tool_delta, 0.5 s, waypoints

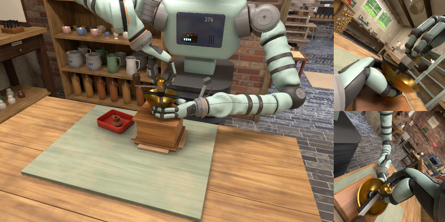R -12 273 638, 0 100 0, 99 0 -10, 23, tips 12 21 105, 21 57 105, 5 55 105. L -18 354 639, -93 1 36, 36 1 93, 50, tips 13 -9 105, 17 -69 105, 4 -74 105. Base. Camera 488, 1 51 86, 100 -2 0

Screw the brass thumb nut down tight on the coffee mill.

R502502500500500374508t500497500i500503500m500506500 L500500500500500500485t500493500i502503500m499504500 B500500500
